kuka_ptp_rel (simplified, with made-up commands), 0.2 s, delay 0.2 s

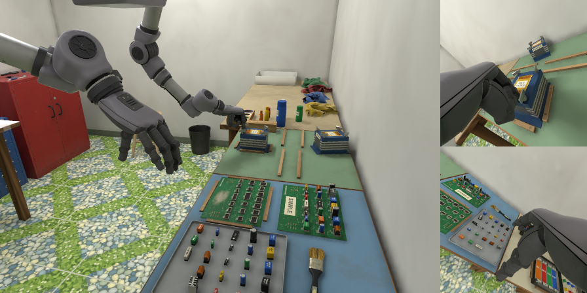R joints -66 54 136 -17 -39 66, 219 -351 1068, 0 0 -100, 100 0 0, 96, tips 15 -12 123, 26 105 124, 5 106 125, -16 106 122, -40 102 103. L joints -35 11 80 -88 -29 127, 258 381 874, 30 17 -94, -71 -62 -34, 0, tips 21 -44 80, 20 -48 124, 5 -44 75, -11 -40 66, -27 -37 60. Torso joints 686. Base. Camera 499 -809 1316, -25 88 -40, 96 27 -2

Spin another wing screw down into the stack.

R: PTP_REL {A1 0.03, A2 0.07, A3 -0.01, A4 0.01, A5 -0.02, A6 0.06}
L: PTP_REL {A1 1.24, A2 -0.30, A3 -0.37, A4 1.17, A5 0.13, A6 -1.72}
